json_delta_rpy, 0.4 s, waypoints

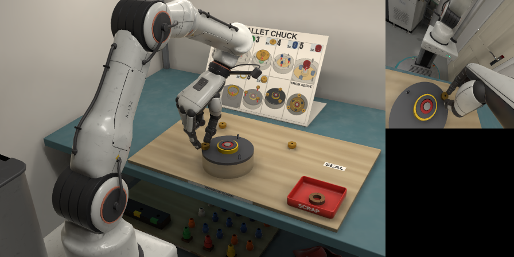R 525 30 89, -1 0 -100, -91 41 0, 3, tips 18 50 175, 22 84 177, 9 64 89, -14 61 79, -31 60 72. Base. Camera -450 -595 776, 72 49 -49, 53 -85 -6

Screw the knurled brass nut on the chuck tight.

{"arm": {"position": {"x": -0.8, "y": -1.2, "z": 0.0}, "rotation": {"roll": -0.1, "pitch": 0.1, "yaw": 0.0}, "grip": 0.00, "thumb": {"thumb_x": 6.7, "thumb_y": 3.7, "thumb_z": -0.7}, "index": {"index_x": 0.4, "index_y": -5.0, "index_z": -1.1}, "middle": {"middle_x": -0.1, "middle_y": 0.2, "middle_z": 0.2}, "ring": {"ring_x": -0.2, "ring_y": -0.6, "ring_z": 0.4}, "little": {"little_x": 0.5, "little_y": 0.1, "little_z": 0.2}}, "base": {"forward": -0.1, "left": 0.0, "turn_left": 0.0}}
